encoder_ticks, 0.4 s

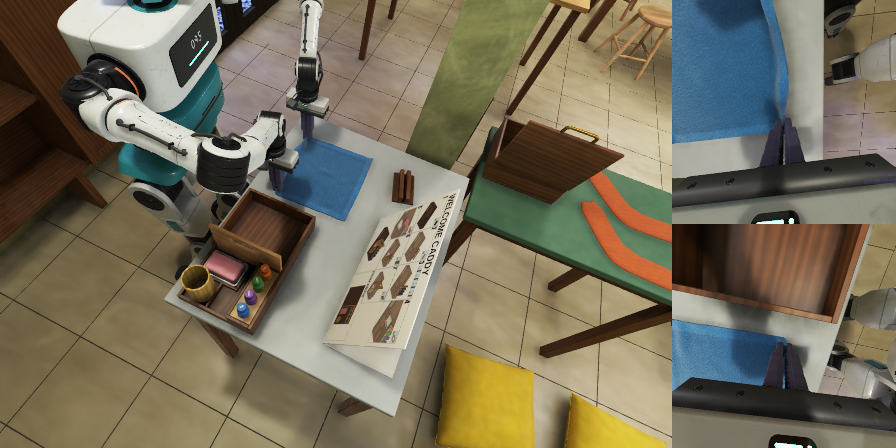R joints 95 18 -120 114 -100 63 15, 347 -56 21, 3 -1 -100, -99 12 -3, 4. L joints 88 46 -114 119 73 -68 -20, 373 185 21, 4 -1 -100, -99 12 -4, 4. Torso joints 384. Base. Camera 599 -685 935, -4 52 -86, 96 24 10
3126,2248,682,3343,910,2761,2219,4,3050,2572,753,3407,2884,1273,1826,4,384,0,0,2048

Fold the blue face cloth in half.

3201,2280,734,3316,1028,2805,2116,3,3138,2558,791,3364,3010,1223,1757,0,382,0,0,2048
